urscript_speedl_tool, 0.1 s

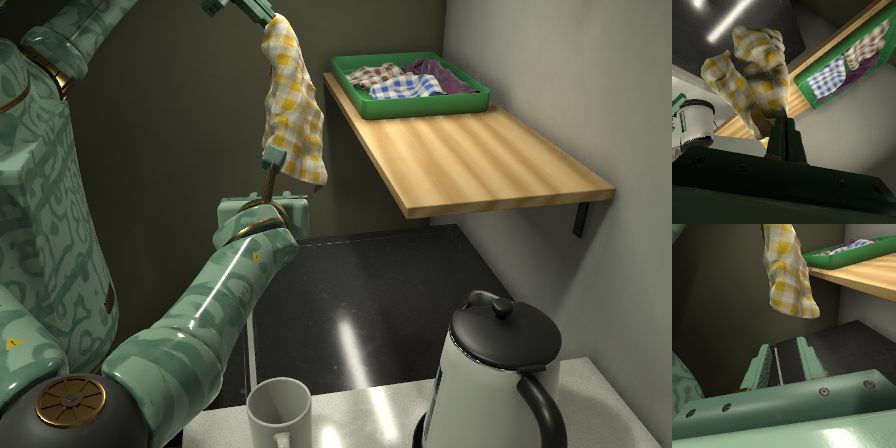R -99 363 727, -4 23 97, 100 -1 4, 36. L -103 152 927, 66 74 14, 44 -54 72, 2. Base. Camera 679, -1 48 87, 100 1 0

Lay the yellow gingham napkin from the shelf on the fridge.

speedl(in_tool([0.095, 0.001, 0.008, 0.02, 0.54, 0.00]), a=5) # right
rq_move(171) # right
speedl(in_tool([-0.035, 0.082, -0.094, 0.00, 0.00, 0.00]), a=5) # left
rq_move(255) # left
set_base([0.000, 0.000, 0.00])
